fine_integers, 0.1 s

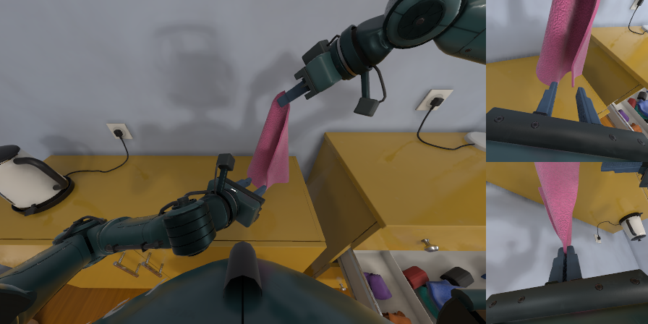R 469 -94 653, 48 53 -70, -74 67 -1, 3. L 370 -30 473, 72 -51 -47, -58 -82 -1, 33. Base. Head 0 43. Camera 112 0 798, 73 0 -68, 0 -100 0
46947,-9406,65318,-9725,21748,3963,278,37030,-3030,47252,23448,-7499,14066,3317,0,0,0,-13,7516

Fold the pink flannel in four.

46939,-9403,65327,-9751,21736,3973,27,37026,-3029,47247,23449,-7499,14065,3317,7,5,0,1,7516
